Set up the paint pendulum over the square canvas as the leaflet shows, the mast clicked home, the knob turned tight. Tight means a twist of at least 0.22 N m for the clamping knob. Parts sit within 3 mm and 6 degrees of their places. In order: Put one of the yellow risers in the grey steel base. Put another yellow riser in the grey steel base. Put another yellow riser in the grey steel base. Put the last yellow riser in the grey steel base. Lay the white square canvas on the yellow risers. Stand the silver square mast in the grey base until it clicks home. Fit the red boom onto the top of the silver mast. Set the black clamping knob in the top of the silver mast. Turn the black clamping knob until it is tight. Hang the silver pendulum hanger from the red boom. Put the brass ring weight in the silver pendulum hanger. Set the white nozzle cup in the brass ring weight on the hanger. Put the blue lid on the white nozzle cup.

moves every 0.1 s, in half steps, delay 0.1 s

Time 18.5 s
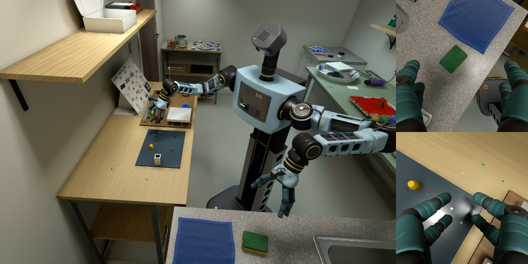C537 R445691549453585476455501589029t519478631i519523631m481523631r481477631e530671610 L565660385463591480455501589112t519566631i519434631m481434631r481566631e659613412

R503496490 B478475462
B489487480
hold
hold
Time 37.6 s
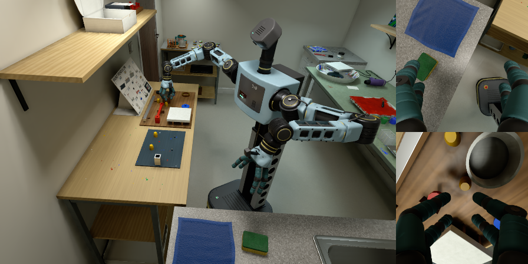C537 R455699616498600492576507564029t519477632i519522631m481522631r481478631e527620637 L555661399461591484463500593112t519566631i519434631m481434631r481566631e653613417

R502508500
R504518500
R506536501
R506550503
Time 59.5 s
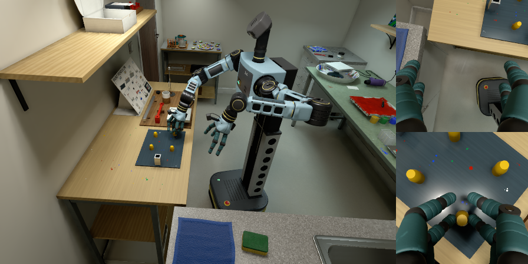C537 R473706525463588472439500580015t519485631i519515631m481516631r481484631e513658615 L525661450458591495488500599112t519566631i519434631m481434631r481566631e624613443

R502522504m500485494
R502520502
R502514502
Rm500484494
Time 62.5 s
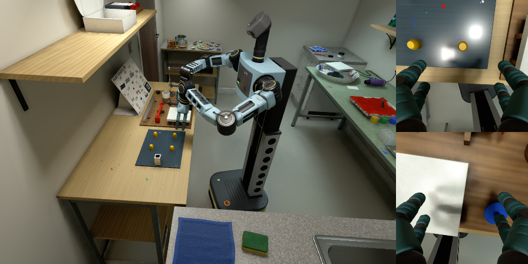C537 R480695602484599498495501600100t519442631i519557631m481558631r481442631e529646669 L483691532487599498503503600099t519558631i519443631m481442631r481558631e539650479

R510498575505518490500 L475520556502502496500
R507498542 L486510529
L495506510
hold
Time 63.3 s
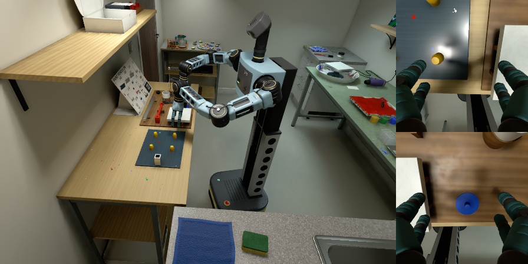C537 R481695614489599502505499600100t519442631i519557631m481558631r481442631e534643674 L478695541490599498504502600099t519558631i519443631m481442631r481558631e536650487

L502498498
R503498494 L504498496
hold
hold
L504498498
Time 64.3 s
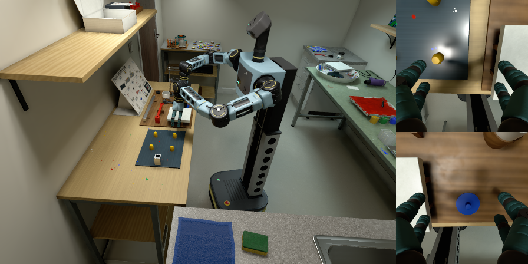C537 R481696614489599502505499600100t519442631i519557631m481558631r481442631e533644674 L478696541490599498504502600099t519558631i519443631m481442631r481558631e536650487

R504554498 L501554494
R503552494 L502554500
R503542490 L502542506
R501524486 L505526510
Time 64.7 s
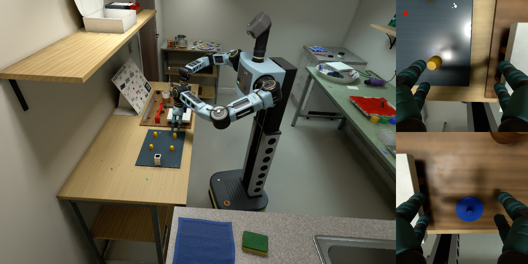C537 R481705613490599502505499600100t519442631i519557631m481558631r481442631e534646673 L478705541490599498504502600099t519558631i519443631m481442631r481558631e537653487

R501510486 L505512512
hold
R503500492
Lt500502499
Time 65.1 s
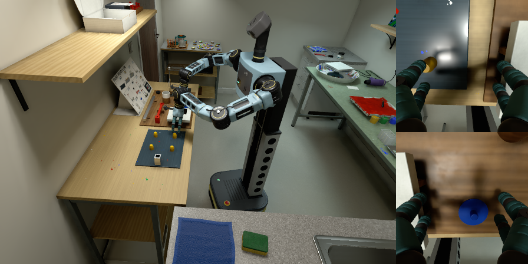C537 R481706612489599502505499600097t519444632i519557631m481558631r481444632e533647672 L478706542490599498504502600097t519556632i519443631m481442631r481556632e537654488

Rt500497499r500497499 Lt500503499r500503499
Rr500496499 Lt500504499r500504499
Rt500496499 L502498502t500505499r500505499
R504492498t500495499r500495499 L502492502
R504480496r500494499 L502480502t500506499r500506498
R499466482t500494498 L499466488
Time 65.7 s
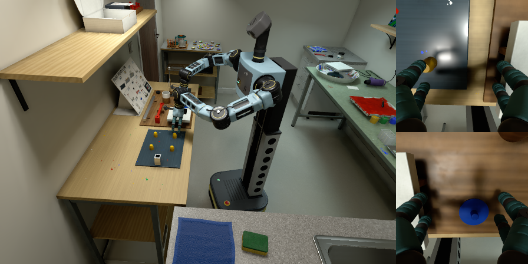C537 R481706612489599502505499600097t519444632i519557631m481558631r481444632e533647672 L478706542490599498504502600097t519556632i519443631m481442631r481556632e537654488

R490454457r500494498 L491454465r500506498e500486480
R480456423t500494498 L480456431t500506498r500507498e505486465
R469468390t500494498r500494498 L469470398
R463482369t500493498r500493498 L464484377
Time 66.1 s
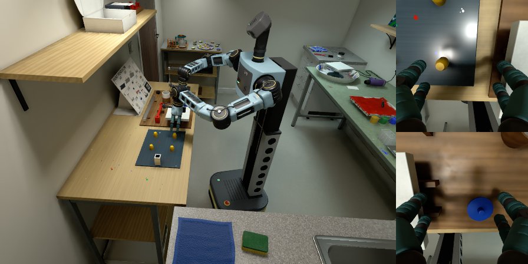C537 R478700603490599502505498600098t519444631i519557631m481558631r481444631e526649665 L475699533490599498504502600098t519557631i519443631m481442631r481556631e538651483

R460492357 L459492365t500507498r500507498
R460494355 L459494363
R460494353t500493498r500492498 L459496363r500508498
R460494353 L459496363t500507498
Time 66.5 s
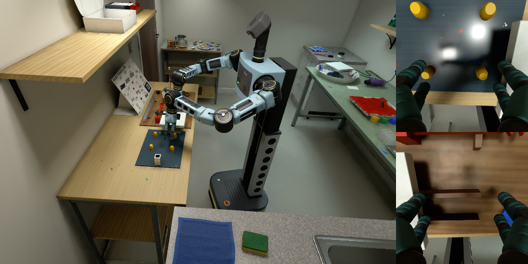C537 R472699581490599503505498600098t519443631i519557631m481558631r481443631e515653646 L468699511490599498504502600098t519557631i519443631m481442631r481557631e541649474

R460496353t500493498 L459496363
R462496357 L459496369t500507498
R465496364t500492498r500492497 L464496377r500508498
R471494386 L469496396500502502500t500507498
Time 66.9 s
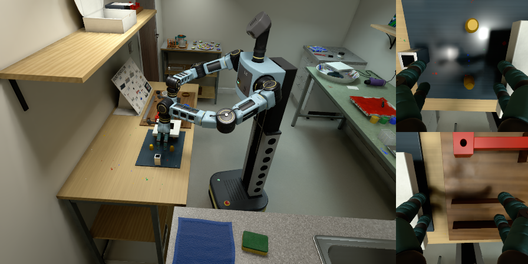C537 R465699559490599503505497600099t519443631i519557631m481558631r481443631e509651623 L462699489490600499504502600098t519557631i519443631m481442631r481557631e542645470

R479494413 L478496424
R487494443r500492498 L486496455
Rr500492498 Lt500508497r500508497
hold
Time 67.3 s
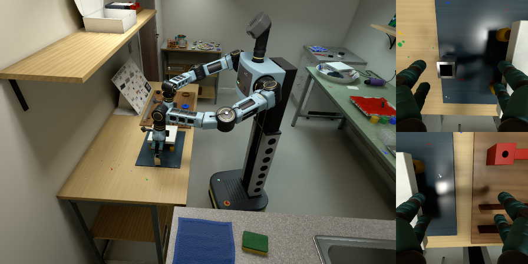C537 R462699548490599503505497600099t519442631i519557631m481558631r481442631e509649611 L458699478490599499505502600099t519557631i519443631m481442631r481557631e541643471

Lr500509497
Lt500508498
hold
R504500496 L503498508t500508498
R504508496 L503508510
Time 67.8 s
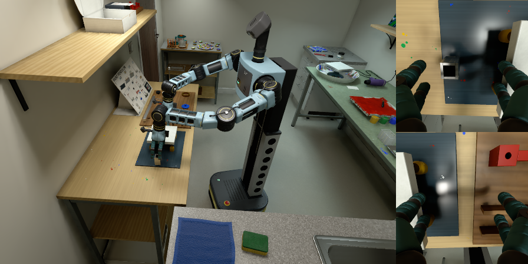C537 R462699548489599503505498600099t519442631i519557631m481558631r481442631e509649611 L458699478489599498505502600099t519558631i519443631m481442631r481558631e541643471

R504520498t500492498 L503520512
R504530500 L503530514
R504534500r500492497 L503534514
R504528498 L503528512t500508498
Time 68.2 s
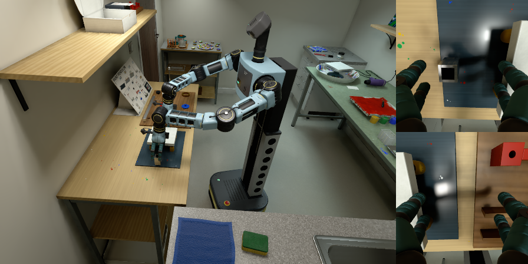C537 R462703548489599503505498600099t519442631i519557631m481558631r481442631e510650611 L458703478490599498505502600099t519558631i519443631m481442631r481558631e541645471

R504520496 L503522512
R504510496
hold
R504498498 L503498508
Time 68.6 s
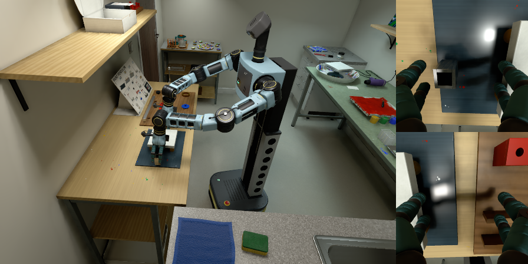C537 R462706548489599503505498600099t519442631i519557631m481558631r481442631e510651611 L458706478490599498505503600099t519558631i519443631m481442631r481558631e541646472

R504498500r500491498 L502496506
R502498502t500492497 L502496504t500508497
R502496504 L502496502
R502496504 L502496500
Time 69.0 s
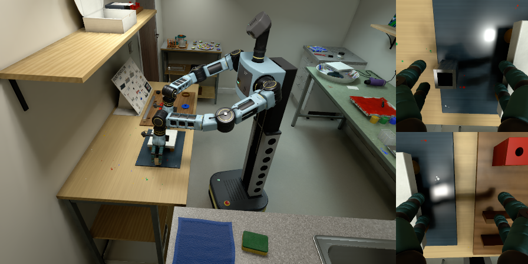C537 R462707549489599503505498600101t519440631i519557631m481558631r481440631e510652612 L458706478489599498505502600101t519559631i519443631m481442631r481559631e541646472

R502496506r500494498 L502496498t500506498
R505496508t500496498 L502496496
R505496510t500497499r500497499 L504496496t500503499r500504499
Rt500499500 L504496498
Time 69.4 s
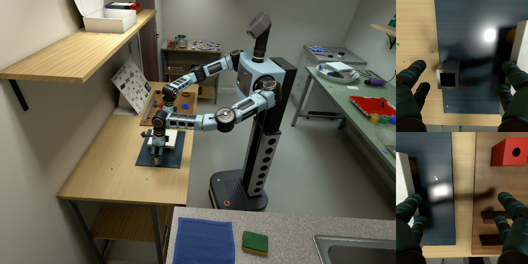C537 R462706550489599502505498600104t519437629i519557631m481558631r481437630e510652613 L458706477489599498505502600105t519563629i519443631m481442631r481563630e541645472

R502498506t500500501r500501500 Lt500499500r500501500
Rt500504502r500504501 Lt500496501r500496501
Rt500505501r500505501 Lt500495502r500494502
Rt500505501r500505501 Lt500495502
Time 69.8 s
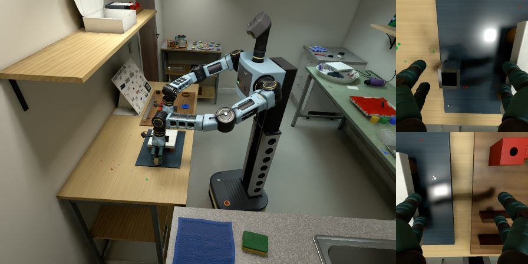C537 R462706550489599502505498600102t519439631i519557631m481558631r481439630e510652614 L458706476489599499505502600102t519561630i519443631m481442631r481562630e541645472

Lt500497501r500496501
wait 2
R502498504 L504498504
hold
L504498504
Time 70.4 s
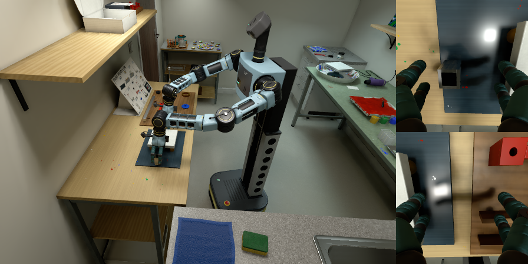C537 R462706551489599502505498600099t519442631i519557631m481558631r481442631e510652614 L458706477489599499505502600099t519558631i519443631m481442631r481558631e541645472

hold
hold
R502488502 L504484502
R502476504 L504466502
R502456504 L514436497500498502500
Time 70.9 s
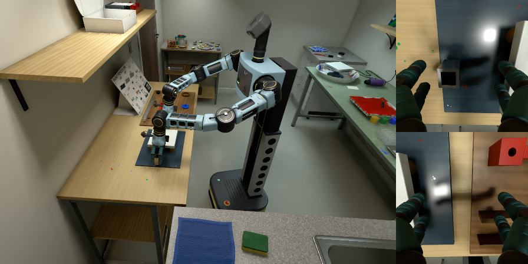C537 R462705551489599502505499600099t519442631i519557631m481558631r481442631e510651614 L458704477489599499505502600099t519558631i519443631m481442631r481558631e541645471

R502442504t500506500i500494500m500494500r500507500 L529414492500498504500
R502442502t500512500i500488500m500488500r500513500 L564410477501496508500e558494419
R504454500t500512500i500488500r500513500 L595416464501494512500
R504470500t500512500i500488500m500489500r500513500 L620426452501492516500
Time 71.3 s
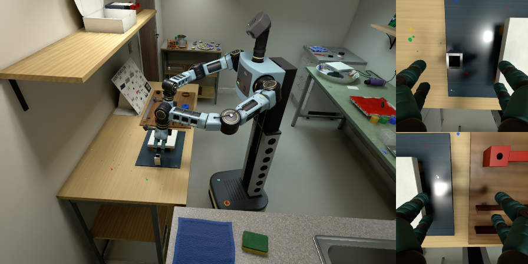C537 R462697551489599502505499600081t519452631i519549631m481549631r481451631e508648615 L465691474485599499503502600099t519558631i519443631m481442631r481558631e549643460

Rt500512500i500488500m500489500r500513500 L632430447501490516500
Rt500512500i500488500m500488500r500513500 L636434449501490516500
Rt500512500i500488500m500489500r500512500 L634434451499492516500
Rt500512500i500488500m500488500r500512500 L634434451499492516500
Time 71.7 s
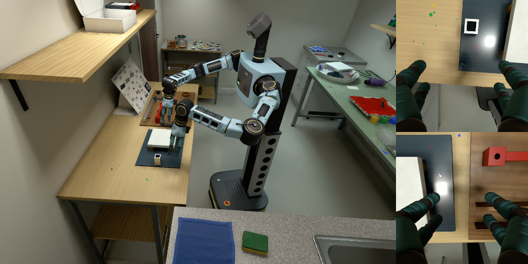C537 R462695551489599502505498600054t519466631i519536631m481537631r481465631e508647615 L486680465475597498498502600099t519558631i519443631m481442631r481558631e572641443

Rt500510500i500488500m500488500r500511500 L632434451501492516500
Rt500505500i500495500m500490500r500505500 L634432449501490516500
Rt500503500i500495500m500495500r500505500 L632434451501490516500
Rt500503499i500497499m500497499 L627436453501490514500
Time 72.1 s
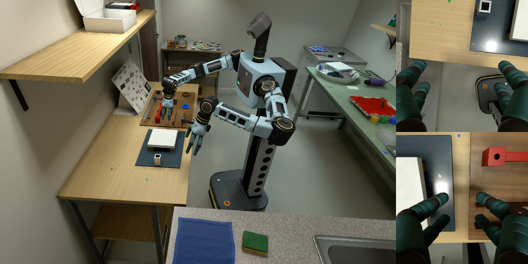C537 R462695551489599502505498600037t519474631i519527631m481526631r481474631e508647615 L507670457465594496492501600099t519558631i519443631m481442631r481558631e598629436

Rt500505498i500492498m500494498r500507498 L617442458501492514500
Rt500502499i500497499m500496499r500503499 L592452468501494510500
Rt500503500i500494499m500493499r500506499 L566466478501496508500
Rt500498501i500502501m500501501r500498501 L537480487
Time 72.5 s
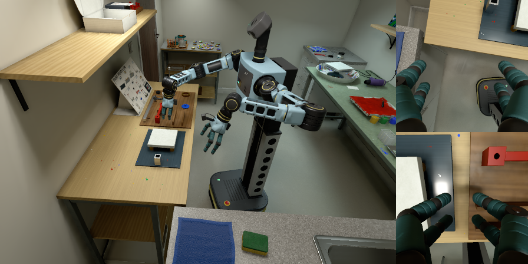C537 R462695551489599502505498600028t519478630i519522630m481522630r481479630e508647615 L523662451458591494488501599099t519558631i519443631m481442631r481558631e621615441

Rt500498501
Rm500504501
hold
hold
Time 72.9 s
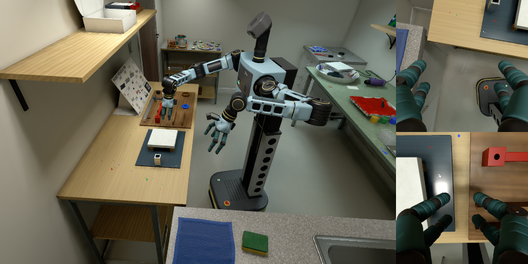C537 R462695551489599502505498600031t519476631i519524631m481524631r481477631e508647615 L524661450458591495488500599099t519558631i519443631m481442631r481558631e624613443

hold
B500500503
B500500513
L502498502 B500500528
B500500543
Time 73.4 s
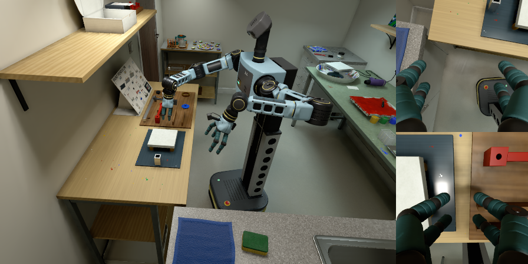C537 R462695548489599502502499600032t519476631i519524631m481524631r481476631e506647611 L527661449458591494486500599099t519558631i519443631m481442631r481558631e628613444

B500500555
B500500565
B499500572
B499500575
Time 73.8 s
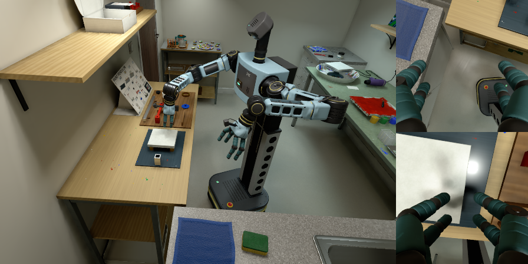C537 R468695524489599500486498599032t519476631i519524631m481524631r481476631e500647593 L548661437460591487469500595099t519558631i519443631m481442631r481558631e650613450

B500500574
B500500571
B500500565
B500500556
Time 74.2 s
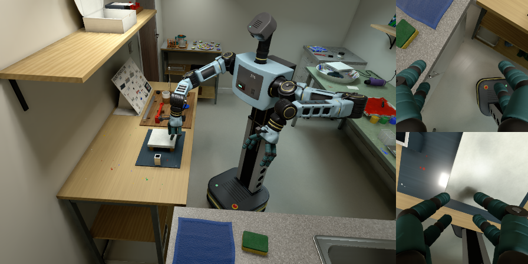C537 R480695497489599498465498594032t519476631i519524631m481524631r481476631e497647571 L577661429464591479450500587099t519558631i519443631m481442631r481558631e673613463

B500500545
B500501531
B500500515
hold
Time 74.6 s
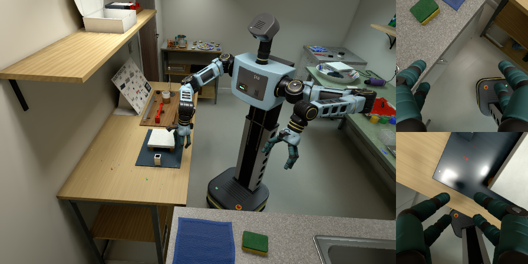C537 R489695482490599497454498589032t519476631i519524631m481524631r481476631e497647561 L594661427466591474440500580099t519558631i519443631m481442631r481558631e683613470

hold
hold
hold
hold
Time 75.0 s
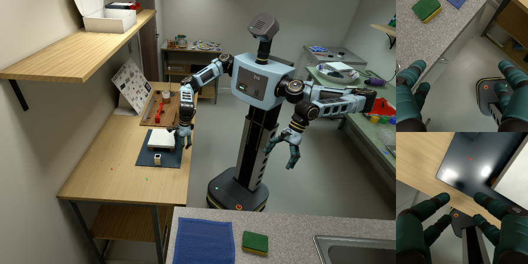C537 R489695483490599496454499589032t519476631i519524631m481524631r481476631e497647561 L593661427466591474440500580099t519558631i519443631m481442631r481558631e683613470

R497498512500504500500
R490500525498510498500
R478500546498520496500
R467502567496530494500
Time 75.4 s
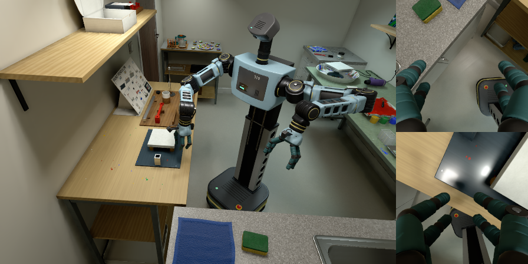C537 R488695484490599496457499590032t519476631i519524631m481524631r481476631e495648564 L594661427466591474440500580099t519558631i519443631m481442631r481558631e683613470

R459502586495538492500
R454502598493544491500
R450502604495546490500
R449502607495548490500
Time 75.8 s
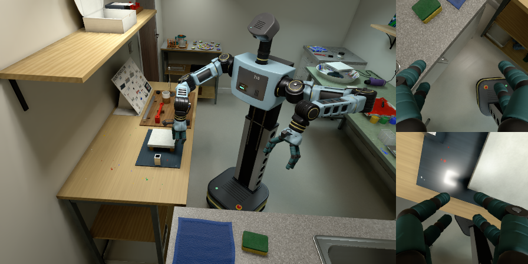C537 R481695497493600495476504597032t519476631i519524631m481524631r481476631e490651578 L593661427466591474440500580099t519558631i519443631m481442631r481558631e683613470

R449502607495548490500
R449502607495548490500
R449502607495548490500
R449502607495548490500
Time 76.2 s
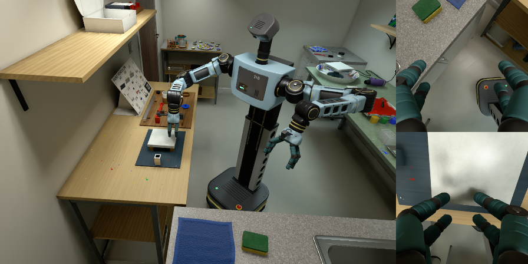C537 R473696514497600493503507600032t519476631i519524631m481524631r481476631e487652595 L593661427466591474440500580099t519558631i519443631m481442631r481558631e683613470

R449502607493550491500
R449502607493550491500
R449502607495548490500
R449502607495548490500
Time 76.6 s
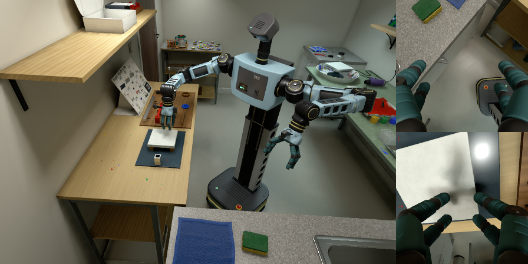C537 R464696530499599489531510594032t519476631i519524631m481524631r481476631e487650611 L593661427466591474440500580099t519558631i519443631m481442631r481558631e683613470

R449502607495548490500
R449502607495548492500
R449502607493548493500
R451502606493548493500
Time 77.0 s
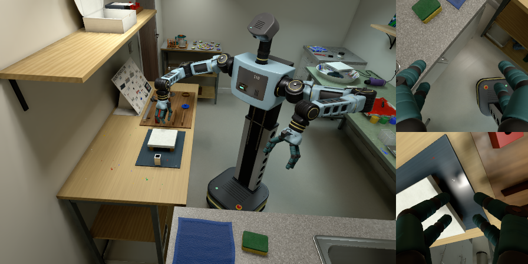C537 R456697547501599486555511583032t519476631i519524631m481524631r481476631e490646625 L593661427466591474440500580099t519558631i519443631m481442631r481558631e683613470

R451500606493548491500
R451500606495548490500
R450502604495548490500
R448502605495550490500
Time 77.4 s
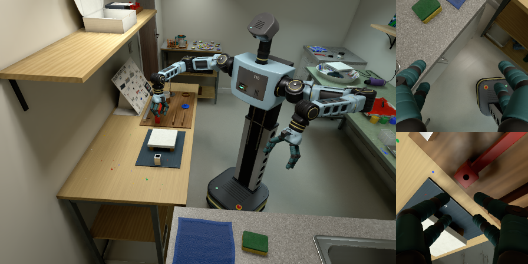C537 R447697564502598482576510564032t519476631i519524631m481524631r481476631e494639635 L593661427466591474440500580099t519558631i519443631m481442631r481558631e683613470

R448502605493550493500
R451502606493548493500
R451500606493548493500
R451500606495548490500
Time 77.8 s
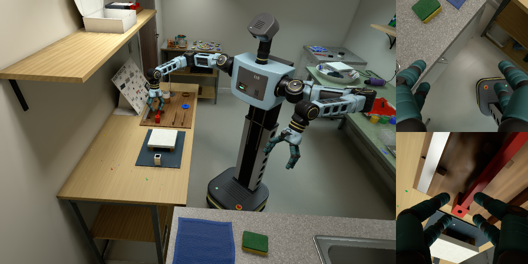C537 R439698581502598478591507541032t519476631i519524631m481524631r481476631e497633641 L593661427466591474440500580099t519558631i519443631m481442631r481558631e683613470

R450500604495548490500
R452502604495548490500
R454502598495546492500
R459502590496542494500
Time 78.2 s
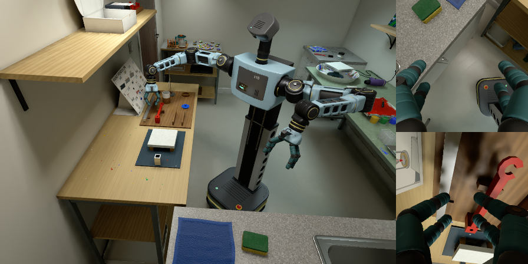C537 R430698597501597474599503515032t519476631i519524631m481524631r481476631e498630643 L593660427466591474440500580099t519558631i519443631m481442631r481558631e683613470

R468500571496532496500
R478500550498524498500
R488498529
hold
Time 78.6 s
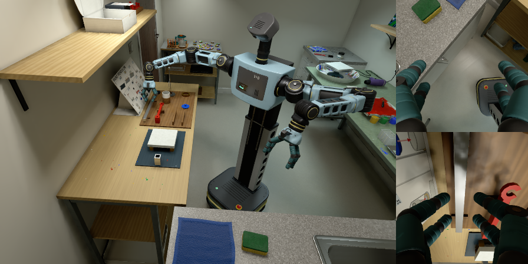C537 R425698608499596472600500497032t519476631i519524631m481524631r481476631e498630643 L593660427466591474440500580099t519558631i519443631m481442631r481558631e683613470

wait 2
R502498500500500500500
hold
R504506500
R504520500
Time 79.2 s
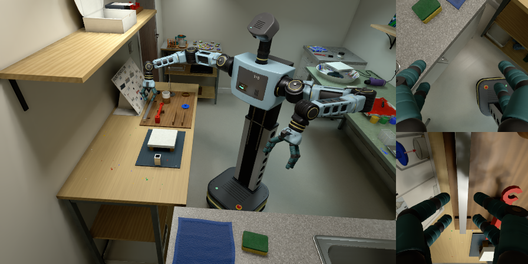C537 R424698609498596472600500495032t519476631i519524631m481524631r481476631e498631643 L593660427466591474440500580099t519558631i519443631m481442631r481558631e683613470

R506540500
R506560500
R504566500
R504560502
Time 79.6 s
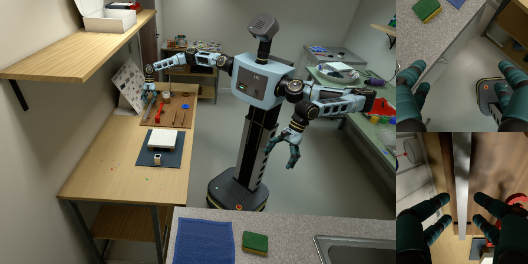C537 R425707609499596472600500495032t519476631i519524631m481524631r481476631e497634642 L593660427466591474440500580099t519558631i519443631m481442631r481558631e683613470

R502542500
R502524502
hold
R502502502
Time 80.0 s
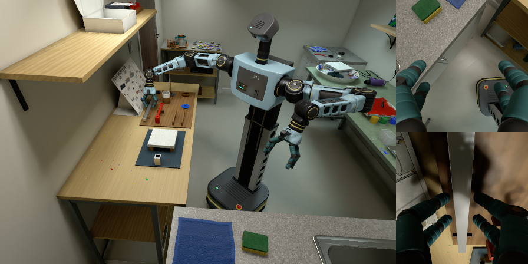C537 R425712609499596472600500495032t519476631i519524631m481524631r481476631e497636641 L593660427466591474440500580099t519558631i519443631m481442631r481558631e683613470

Rt500511500i500489500m500489500r500511500
Rt500506498i500490497m500490497r500510497
Rt500503500i500496500m500496500r500504500
Rt500504500i500496500m500495500r500501500
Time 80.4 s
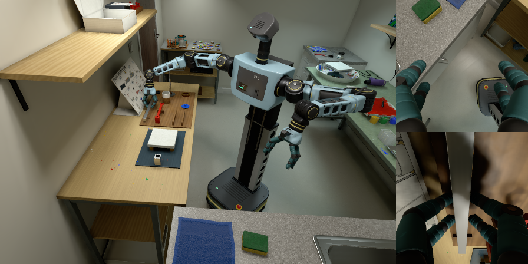C537 R425712609499596472600500495019t519482630i519517630m481517630r481483630e497637641 L593660427467591474440500580099t519558631i519443631m481442631r481558631e683613470

Rt500508498i500489496m500488496r500512496
Rt500518492i500473487m500473487r500527487
Rt500526485i500463475m500462475r500538475
Rt500525486i500463476r500537476
